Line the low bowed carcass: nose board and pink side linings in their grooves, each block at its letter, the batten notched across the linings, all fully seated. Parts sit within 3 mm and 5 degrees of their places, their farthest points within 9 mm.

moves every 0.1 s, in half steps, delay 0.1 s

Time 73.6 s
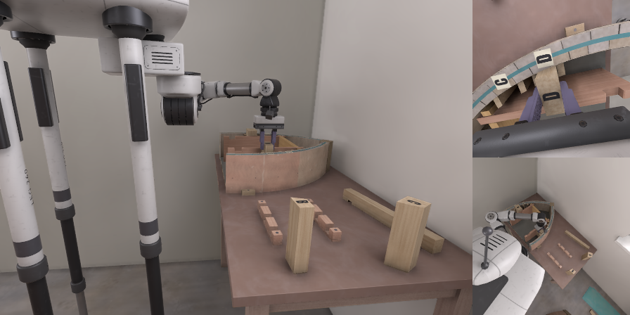C516 R533559490500600500401500488031e456505538

hold
hold
R500504500
R500502500498500499517
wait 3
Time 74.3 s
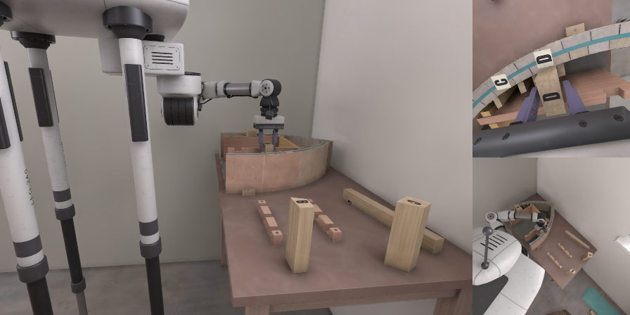C516 R533560490500600500401500488047e456505538

R500496500
R500482500
R500464500500500500510
R500438494
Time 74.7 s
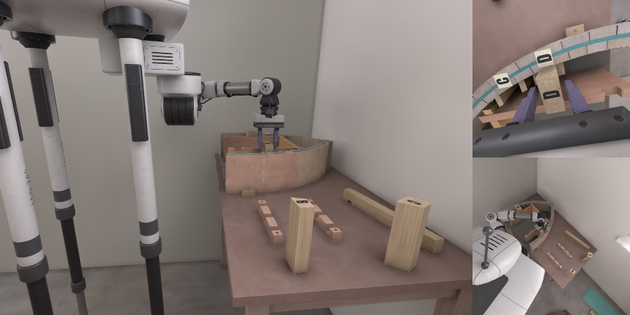C516 R533557490500600499401500488055e455505538

R501422483
R501430451502500501500
R502450416
R502472395
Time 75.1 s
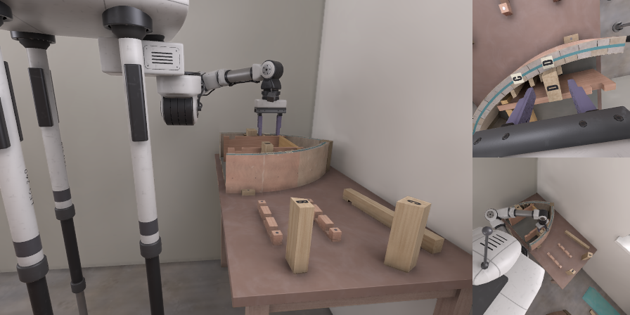C516 R533543483500600500401500488058e459497537

R503488389
R503498389498498499500
R503502389
R503502387500498500500e604476458
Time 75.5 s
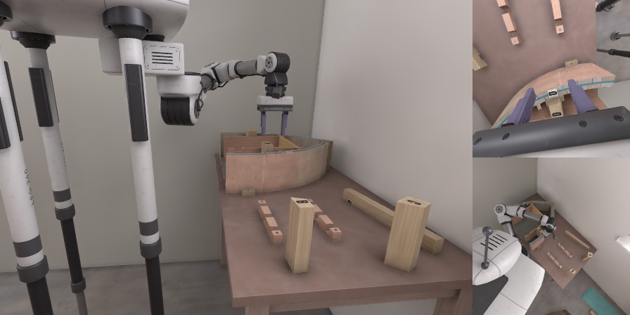C516 R534540459501600500401501487058e476488532

R503500387e615494452
R503500387e620510444
R503500387e615510435
R503500387498498499500e604496421
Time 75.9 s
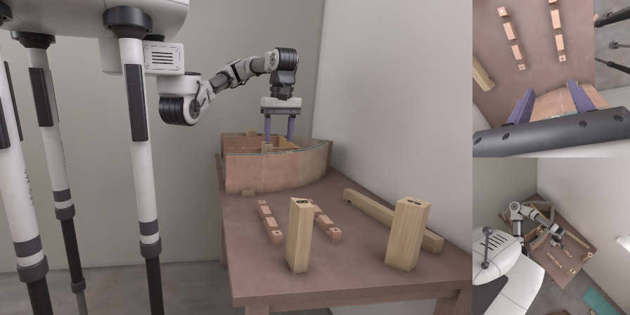C516 R535540435501600501401501486058e499485521

R503500387e598498413
R503500387e594508407
R503500387e582502400
R503500387e569494394
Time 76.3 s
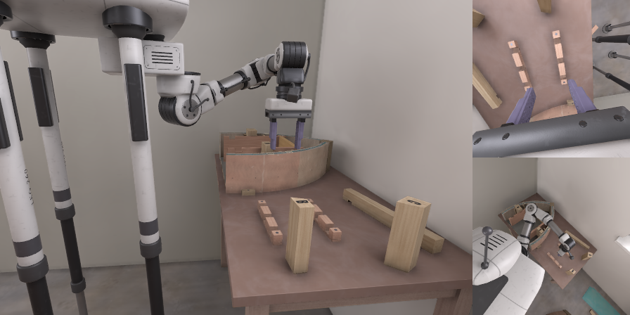C516 R535540410501600500401501485058e521486503

R503498387498498499500e568514392
R503500387e561522389
R503504387
R504508391500500500500
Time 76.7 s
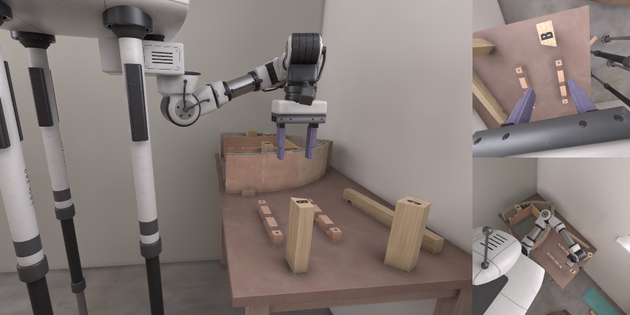C516 R536540386501600500401501484058e536487480

R502514399
R504520428
R503522460
R502514486498498499500
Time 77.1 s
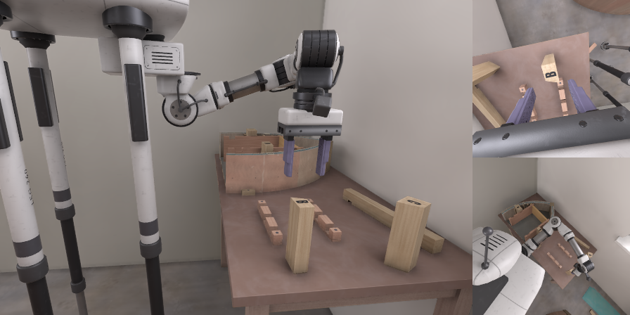C516 R537543368501600500401501484058e541487459

hold
R499502502
hold
hold
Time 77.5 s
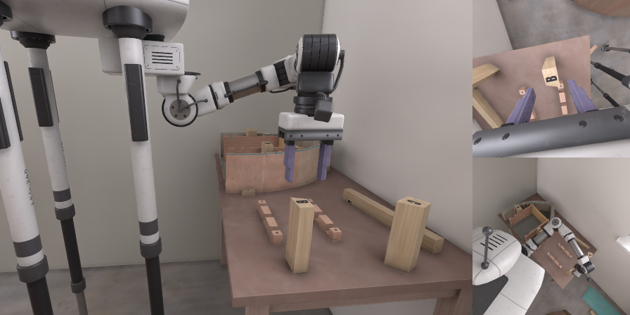C516 R536545367501600500401501483058e542488458

hold
R500512500
R500530500
R500554500
R501570498
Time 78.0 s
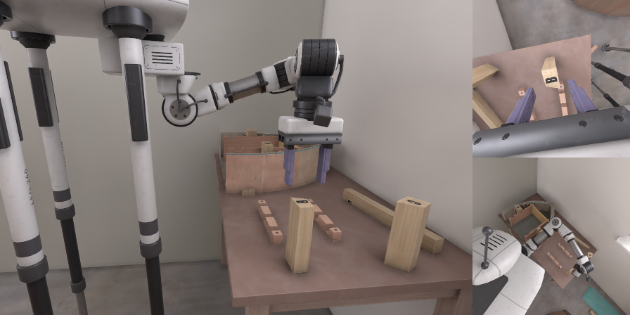C516 R536548367501600500401501484058e542489458

R500566500
R500552500
R500534500
R500520500
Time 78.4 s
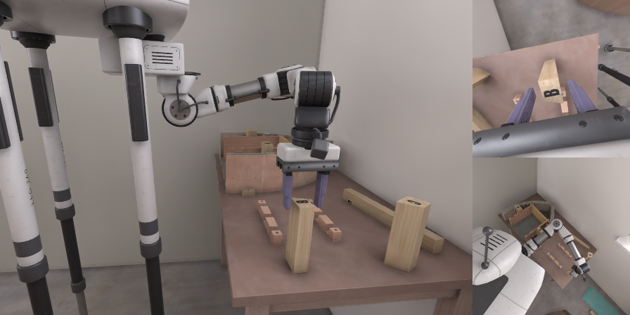C516 R537561367501600500401501484058e544495457

hold
hold
R500500500500500500460
R500500500500500500460
R500500500500500500460
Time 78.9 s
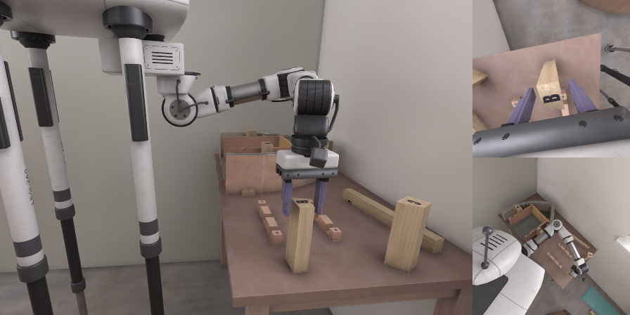C516 R537564367501600500401501484058e544496457

hold
R500500500500500500460
R500500500500500500465
hold
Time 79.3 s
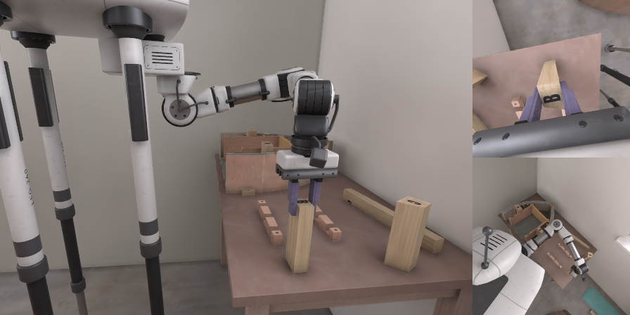C516 R537564367501600500401501484031e544496457

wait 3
R500488500
R500474500
R500452500
R502432501
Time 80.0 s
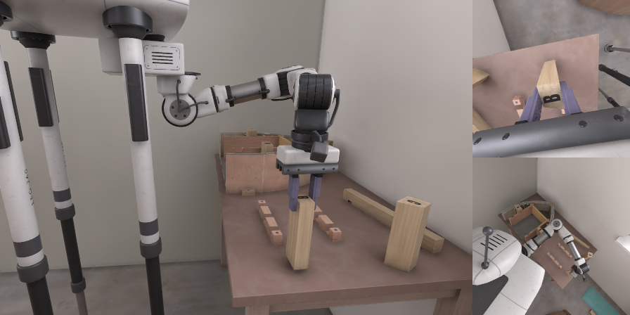C516 R537560367501600500401501484031e544495457

R500410500
R500396500
R500390500
R502388501
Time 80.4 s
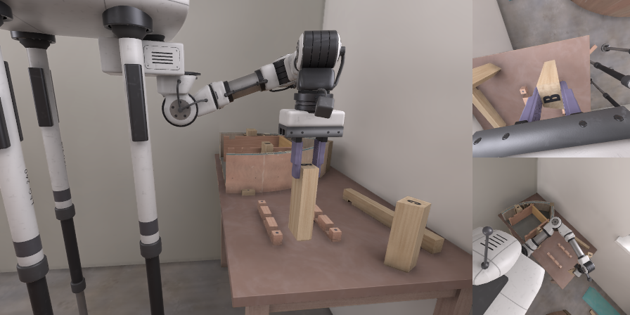C516 R537540367501600500401501484031e541487458

R502390501
R501396503
R501414520
R502436542
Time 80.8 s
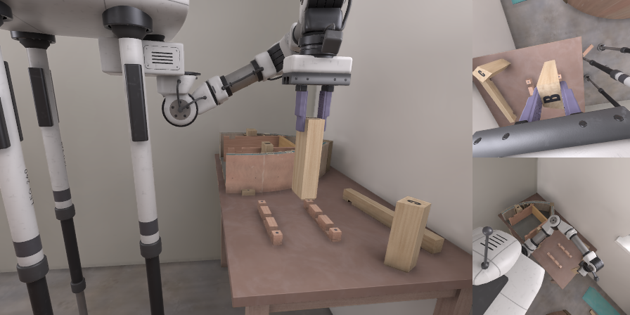C516 R537517367501600500401501484031e537477457

R504458575e487496564
R505476599
R506490611
R504498612502502501500
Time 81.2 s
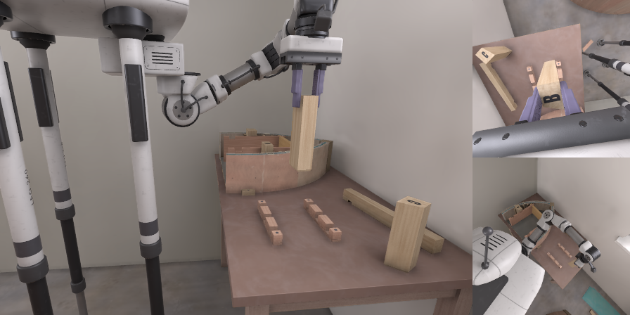C516 R537509384501600499401501484031e534475469

R504502612
R505502610
R506500613
R506500613e443520596
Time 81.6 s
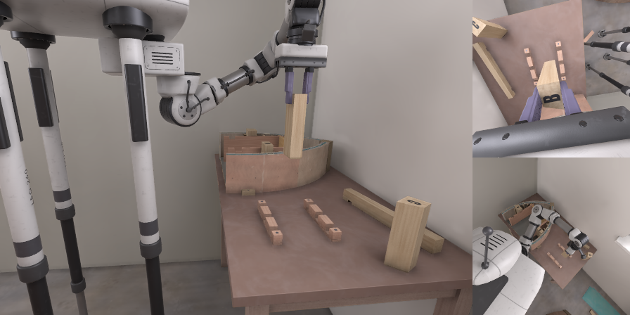C516 R538509408501600500401501484031e527480491

R504500612e430508592
R504500612e417500587
R505500610500502500500e416504578
R505500610e410502571
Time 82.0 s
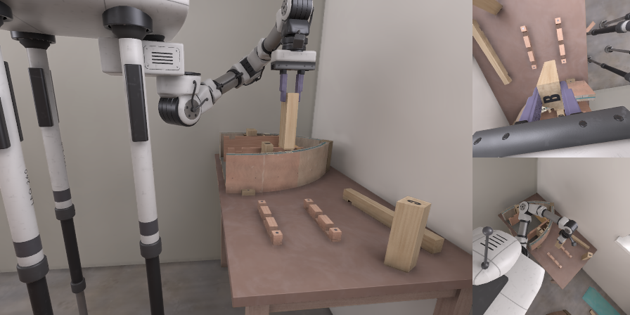C516 R539509432501600500401501485031e513483510

R505500610e405498563
R505500610e399490551
R505500610e406498544
R505500610e410496534
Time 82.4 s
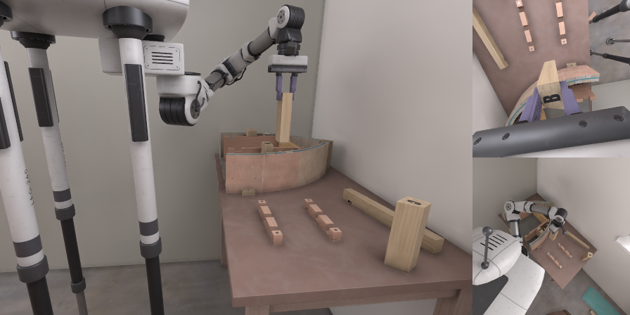C516 R540510456501600500401500485031e493483524

R505500610502502501500e420502527
R505498610e421494519
R506498611e433502516
R506498611500500500500e437498511
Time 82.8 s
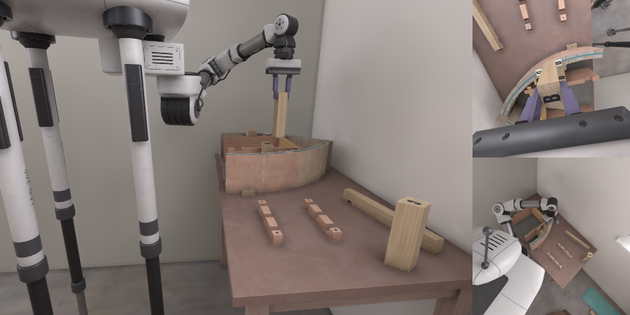C516 R541510479500600500401500486031e475483530

R506500611e443496507
R505500610e456502506
R505500608e462498502
R507500609e467490497
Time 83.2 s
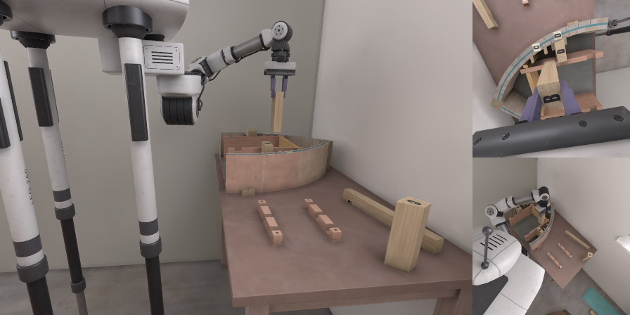C516 R542510503500600500401500486031e463483532

R506498611e478498500
R505498610500502500500e492508503
R506500611
R508500611
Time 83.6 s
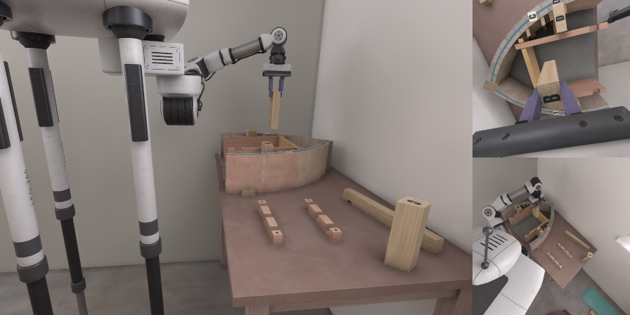C516 R543510527500600499401500487031e458483532

R507500609
R507502609
R509502610503502499500
R509504610
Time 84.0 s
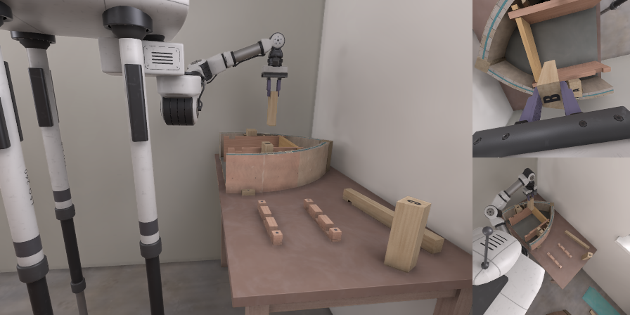C516 R544510551500600499401500487031e461485533

R509510605
R508522596
R508542566
R506554533
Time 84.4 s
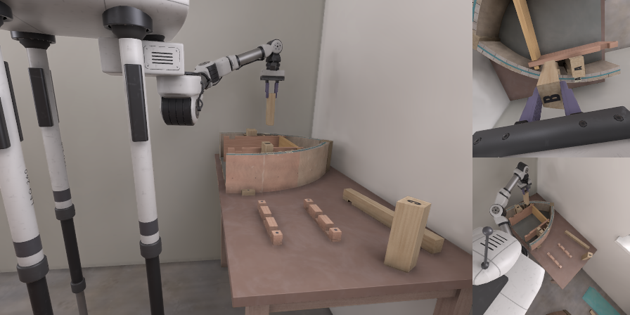C516 R545513572500600500401500488031e469487533

R505550509
R502534501
R501516498
R501504498
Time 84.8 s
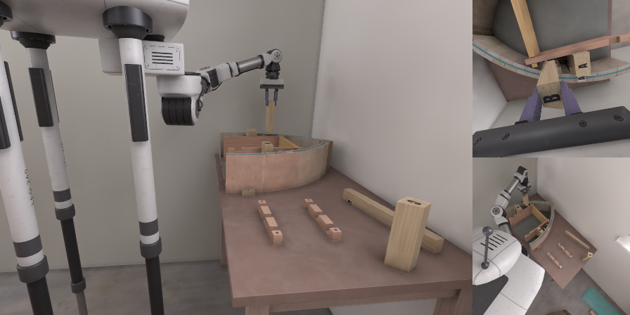C516 R545523575500600501401500488031e468492534

hold
hold
R500504500
R497510501e494494500
R497516501e492490499
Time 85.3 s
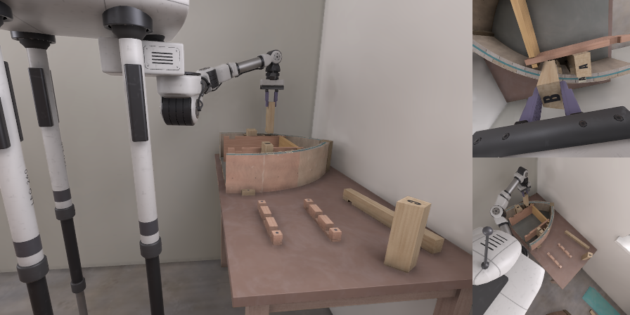C516 R545523574500600501401500488031e468492535

R498514499e492492499
R501514498e496498500
R500514500
R500514500
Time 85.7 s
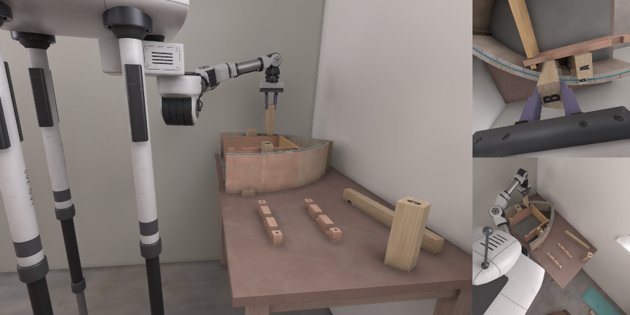C516 R545527575500600501401500488031e467491534

R500512500
R500512500
R500516500498500499500
R500518500
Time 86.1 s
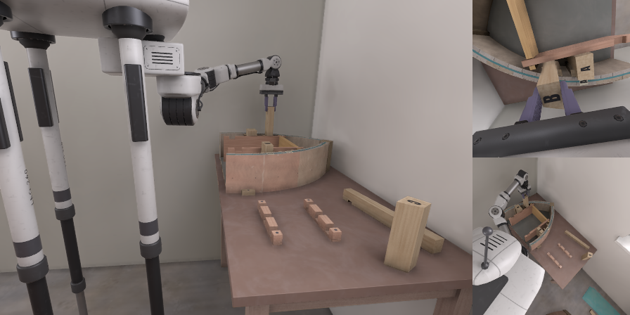C516 R545529575500600501401500488031e466492535

R500516500
R501510498
hold
hold
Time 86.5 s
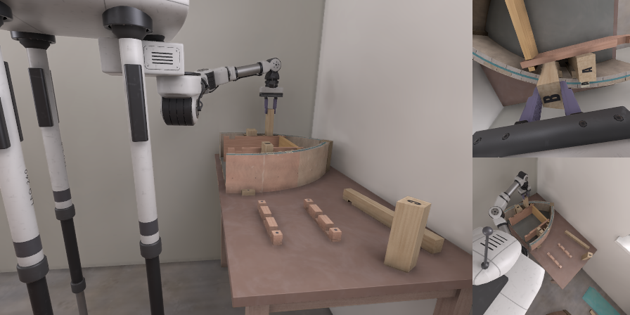C516 R545532575500600501401500488031e465494535

hold
R502514501
R502528501
R500546500
R500558500
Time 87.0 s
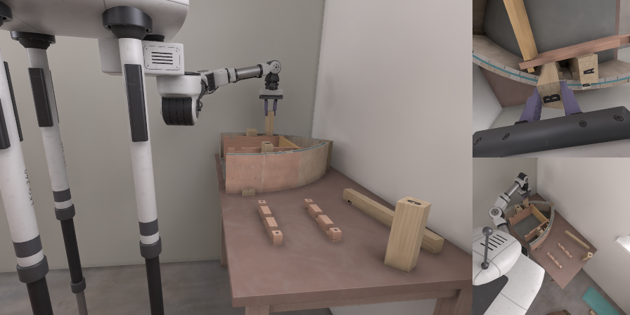C516 R545536575500600501401500488031e465495536

R501564498
R503564499
R501562498
R501556498
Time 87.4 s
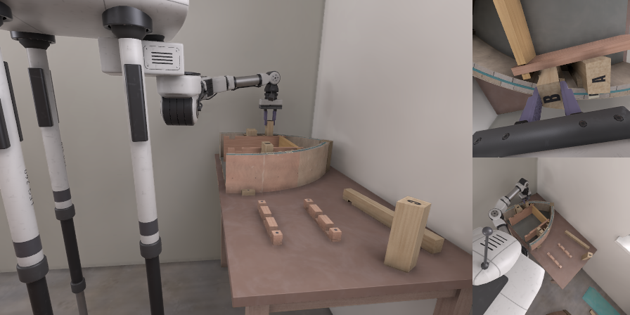C516 R545549575500600501401500488031e463501537

R501544498
R503534499
R503524499
R503518499
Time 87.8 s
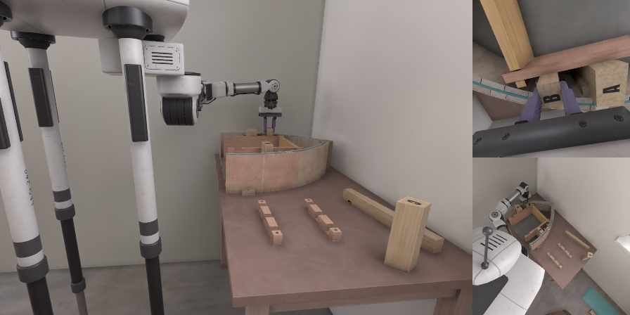C516 R545557575500600501401500488031e462506538

R501514498
R501510498
R503508499
R503512499
hold
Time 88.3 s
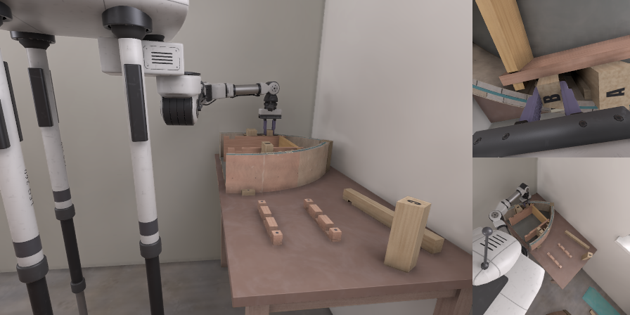C516 R545559575500600501401500488031e462507538

hold
R503506499
R503502499498500499517
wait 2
R501500498
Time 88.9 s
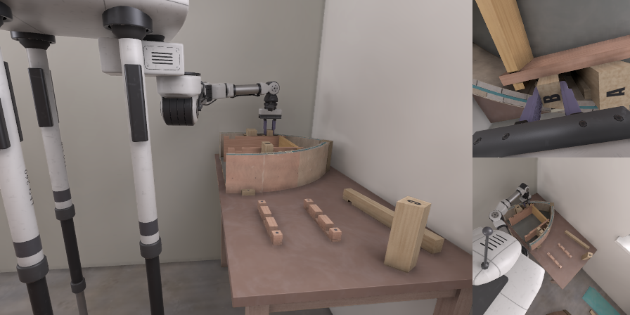C516 R545559575500600501401500488034e462507538

hold
hold
R500496500
R499484502
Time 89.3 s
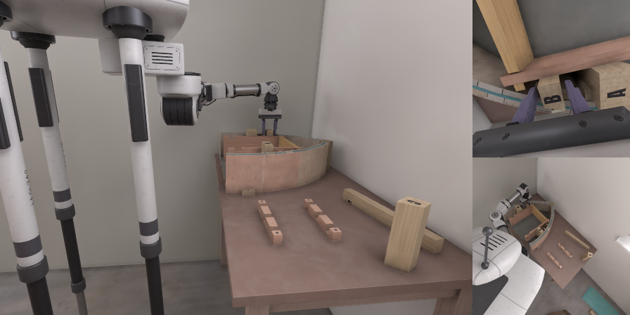C516 R545559575500600500401500488048e462507538

R500466500500500500523
R502442494
R504424484
R511428457502504501500
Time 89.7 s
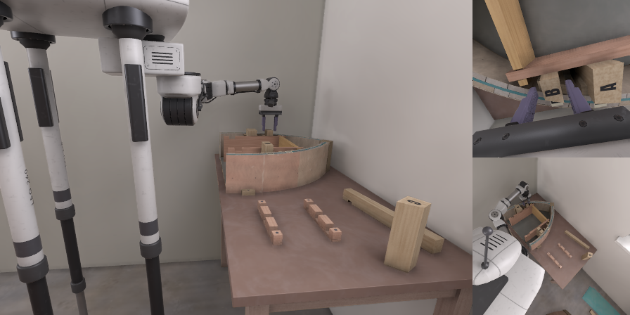C516 R545552574500600500401500488056e462504538

R517448427500506500500
R522472405500510500500
R525486398500514500500
R526496394500516500500
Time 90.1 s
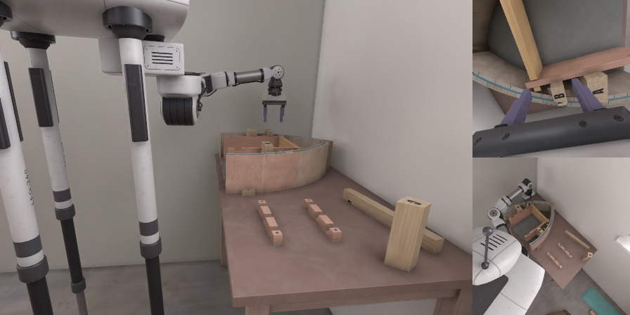C516 R548541561500600501400500492071e462497537

R527498392500518500500
R526500394498518499500
R526500394497518501500
R526500394499518502500
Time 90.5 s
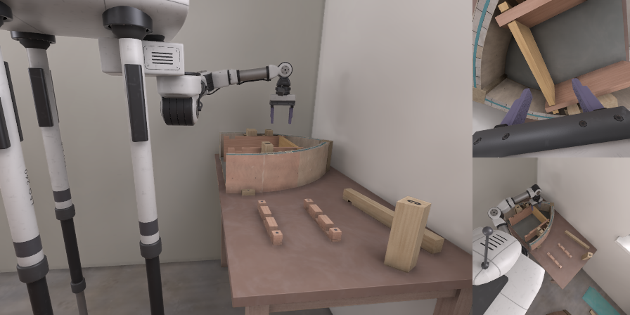C516 R554540538501600501400501505071e464496536

R526500394500518500500
R526500394498518499500
R524500393498518499500
R526500394500518500500
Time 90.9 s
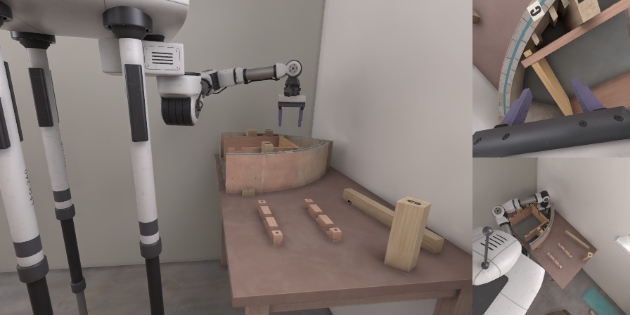C516 R560540515500600501402500518071e472494535

R525500396500518500500
R525500396500518500500
R526500394498516499500
R526500394498516499500
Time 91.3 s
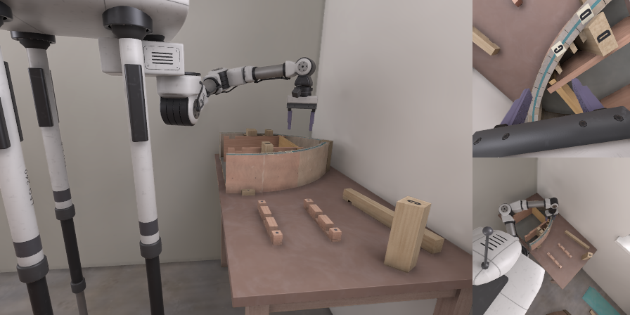C516 R566540493500600501405500531071e484493531

R526500394500518500500
R526500394500518500500
R528500395500518500500
R527500397500518500500
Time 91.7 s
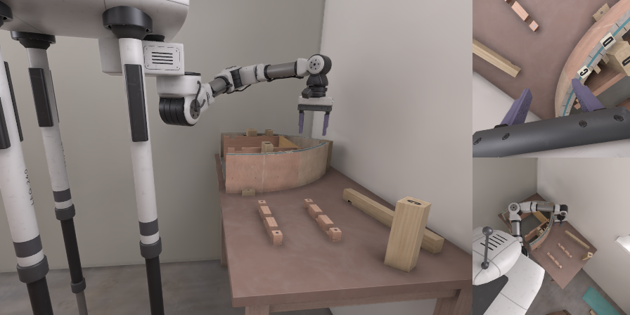C516 R571540470501600501410500543071e499491524

R526500394498518499500
R526500394498518499500
R526500394500518500500
R526500394500518500500
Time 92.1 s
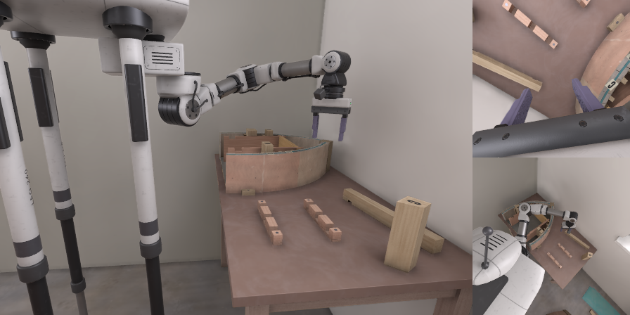C516 R577540447501600500416500555071e514490513

R526500394498518499500
R528498395499518497500
R528500395501518498500
R526500394500518500500
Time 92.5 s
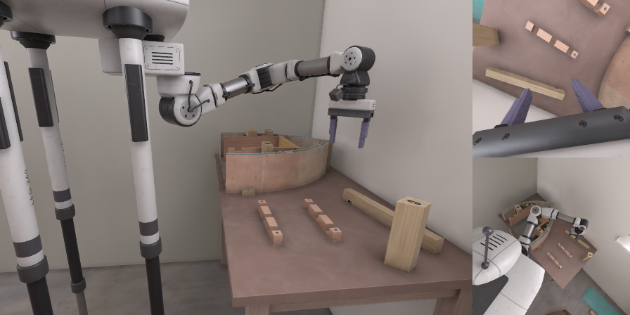C516 R583540424501600500424500565071e528490497

R526500394498518499500
R526500394498518499500
R526500394500516500500
R526502394501516498500
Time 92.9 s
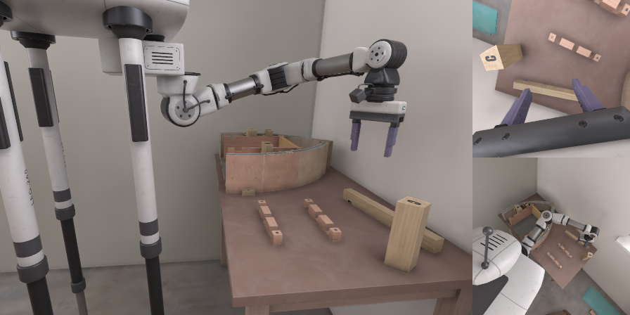C516 R589540402501600500434500575071e538491477

R527504397501514498500
R527508398498510499500
R524514406498506499500
R518520436
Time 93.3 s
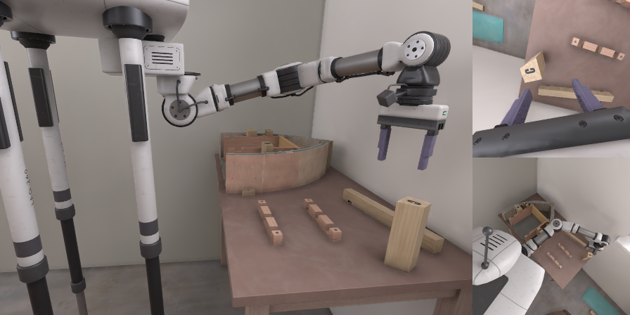C516 R594540379501600500441500581071e544493454

R510522465
R505516489
hold
hold
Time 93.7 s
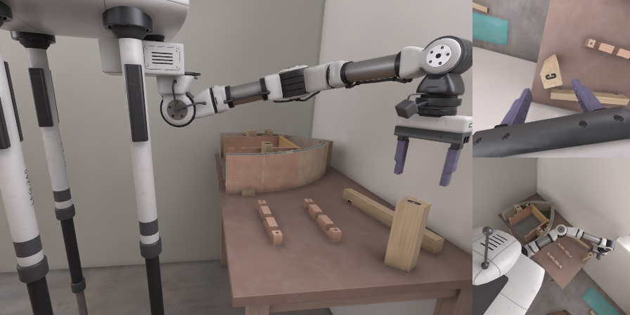C516 R597544370501600500442500582071e544496444

R500498500
R500500500
R502512501
R502530501
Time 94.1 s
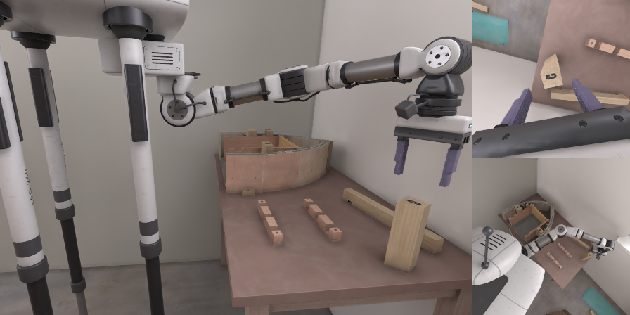C516 R597544370501600500442501582071e544496444

R502554501
R500572500
R500568500
R500552500
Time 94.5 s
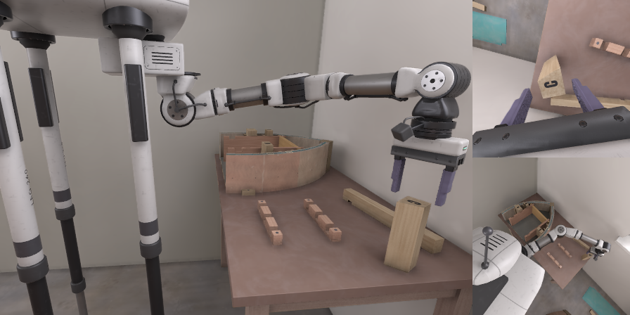C516 R597557370501600500442501582071e545501445

R500534500
R500520500
R500508500
hold
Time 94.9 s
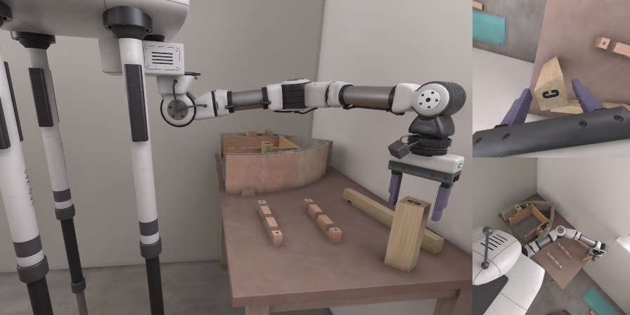C516 R597563370501600500442501582071e546505446

R500500500500500500460
R500500500500500500460
R500500500500500500460
R500500500500500500460
R500500500500500500460
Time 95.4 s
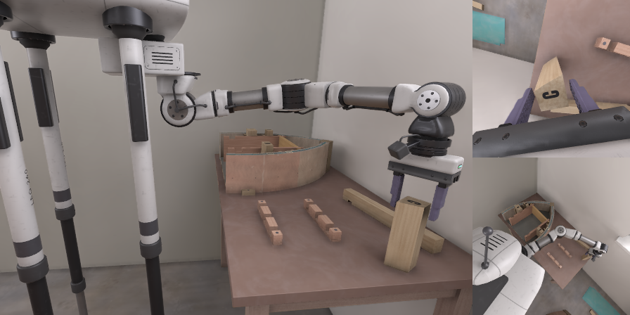C516 R597563370501600500442501582055e546505446

R500500500500500500460
R500500500500500500490
R500500500500500500490
R500500500500500500490
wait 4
R500490500
R500476500
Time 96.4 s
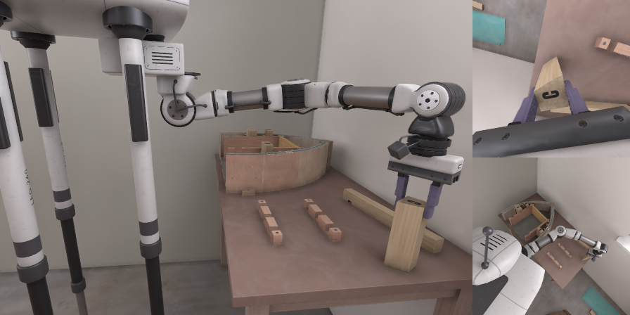C516 R597563370501600500442501582044e546505446

R500452500
R500432500
R500410500
R500398500
